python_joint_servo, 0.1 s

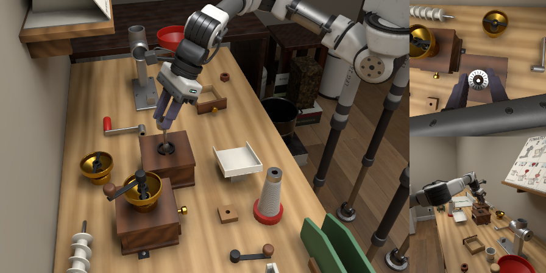R joints 67 107 -82 104 -90 69 38, 819 -97 181, 50 3 -87, 7 -100 0, 32. Torso joints 617. Camera 1043 549 714, -35 -67 -66, -89 46 0
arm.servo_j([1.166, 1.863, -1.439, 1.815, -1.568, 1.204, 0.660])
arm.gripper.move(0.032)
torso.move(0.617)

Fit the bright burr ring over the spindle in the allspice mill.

arm.servo_j([1.168, 1.827, -1.490, 1.845, -1.625, 1.163, 0.683])
arm.gripper.move(0.000)
